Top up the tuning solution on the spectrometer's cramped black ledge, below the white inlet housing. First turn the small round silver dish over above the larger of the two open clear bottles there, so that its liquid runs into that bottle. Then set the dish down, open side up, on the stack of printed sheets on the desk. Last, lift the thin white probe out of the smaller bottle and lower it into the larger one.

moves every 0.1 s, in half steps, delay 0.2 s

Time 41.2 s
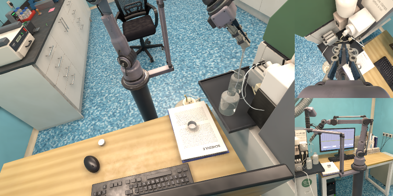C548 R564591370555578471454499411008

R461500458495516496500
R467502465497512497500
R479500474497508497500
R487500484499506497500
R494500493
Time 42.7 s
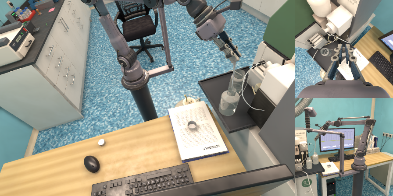C548 R554593359554574461443499418008

R504534500
R505540498
R504546495
R504556495
R504560495
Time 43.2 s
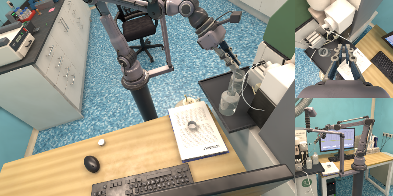C548 R556603358554574461443499418008

R504558495
R504554495
R504546495501500503500
R503538497503500503500
R502532496503500503500
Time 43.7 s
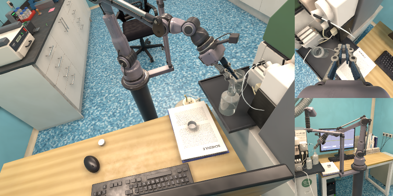C548 R557618357554575461443499418008

R502526496503500503500
R503518499
R502512501
hold
R500502500502500501517
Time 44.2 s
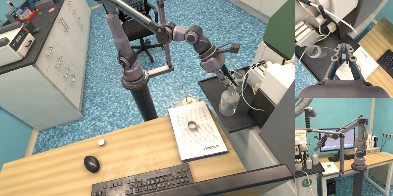C548 R558625356552576462443499418008

hold
R501500498500500500500
hold
hold
hold
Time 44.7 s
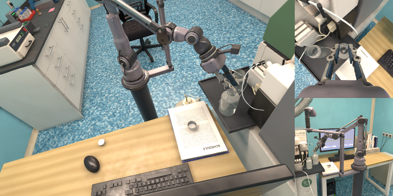C548 R558625356552577463443499418025

R497498501
R494494504
R491488505500500500503
R485478511
R477466519500500500520
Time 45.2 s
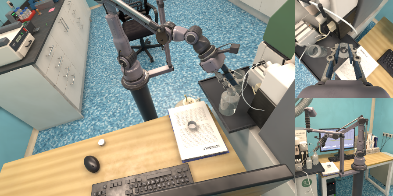C548 R557624357552577463443499418026

R468460524
R461456527500500500534
R455452531
R451452534500500500540
R454454533500500500523
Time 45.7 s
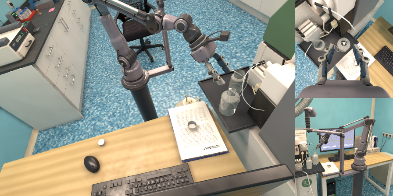C548 R547612363552577463443499418074

R459458531500500500522
R469470522
R482482512
R491490505
hold
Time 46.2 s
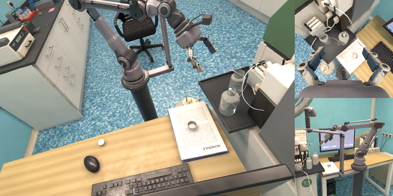C548 R538603370552577463443499418106

hold
hold
hold
hold
hold
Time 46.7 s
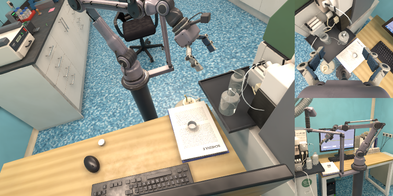C548 R537602371552577463443499418106

hold
hold
hold
hold
hold
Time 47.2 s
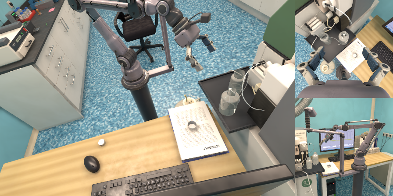C548 R537602371552577463443499418106

hold
hold
hold
hold
hold
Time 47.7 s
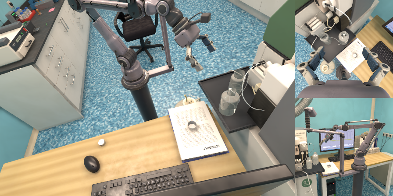C548 R537602371552577463443499418106

done
